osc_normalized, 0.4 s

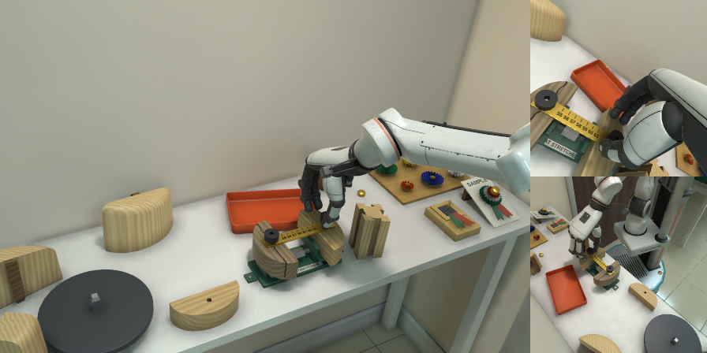R 476 282 922, 0 0 -100, 94 35 0, 42, tips 28 34 177, 34 97 178, 9 98 178, -14 57 94, -30 56 85. Base. Camera -464 561 1681, 81 -13 -57, -11 -99 6

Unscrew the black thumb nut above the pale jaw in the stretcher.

[-0.062, -0.049, 0.002, 0.000, 0.000, 0.000, 0.43, -0.006, -0.008, -0.001, 0.000, -0.019, 0.000, -0.003, -0.020, 0.001, 0.000, 0.000, 0.000, 0.000, 0.000, 0.000, -0.001, 0.001, 0.000]
